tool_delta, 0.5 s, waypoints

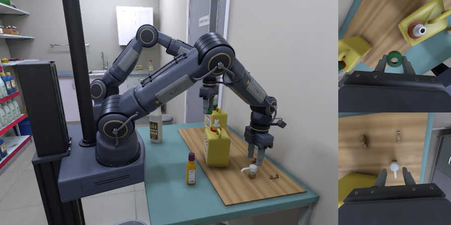R 337 425 681, 0 100 0, 21 0 -98, 44. L 195 307 944, 0 100 0, -63 1 -78, 43. Base. Camera 522, 0 32 95, 100 0 0

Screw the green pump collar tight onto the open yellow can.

R500500500 L566552478499500485494 B500500500
